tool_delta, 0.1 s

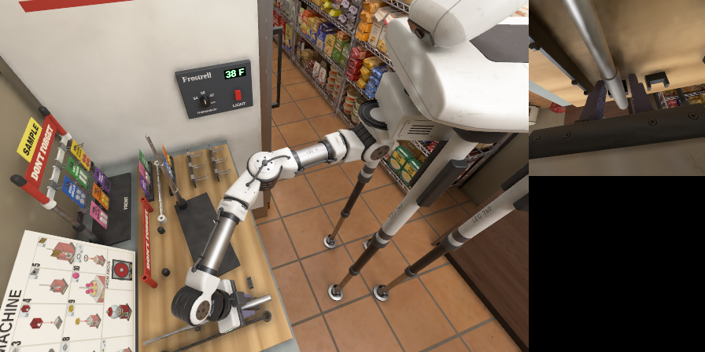R -57 770 148, 47 87 16, -32 -1 95, 34. Base. Camera 1683, -1 78 63, 100 1 0

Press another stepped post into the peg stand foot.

R500500499500500500500 B500500500
